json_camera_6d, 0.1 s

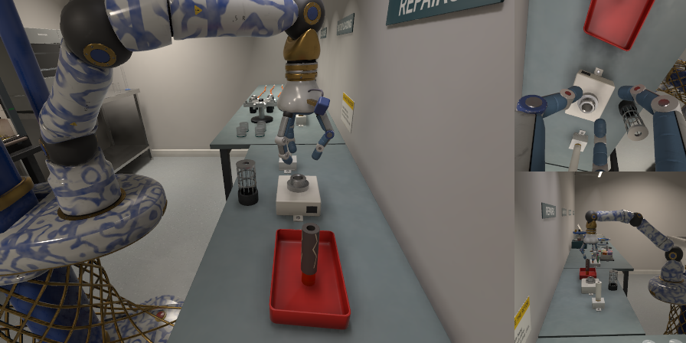R 90 -41 547, 5 90 43, -96 -8 26, 54, tips 0 -35 147, 30 17 147, -30 17 146. Camera 388, -5 -90 -44
{"arm": {"position": [0.090, -0.041, 0.547], "rotation": [-0.266, 0.429, -0.864, -0.963, -0.076, 0.259], "gripper": 0.054, "thumb": [0.000, -0.035, 0.147], "index": [0.030, 0.017, 0.147], "middle": [-0.030, 0.017, 0.146]}}

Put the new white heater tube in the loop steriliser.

{"arm": {"position": [0.091, -0.069, 0.605], "rotation": [-0.164, 0.434, -0.886, -0.985, -0.030, 0.168], "gripper": 0.054, "thumb": [0.000, -0.035, 0.147], "index": [0.031, 0.018, 0.146], "middle": [-0.030, 0.017, 0.146]}}
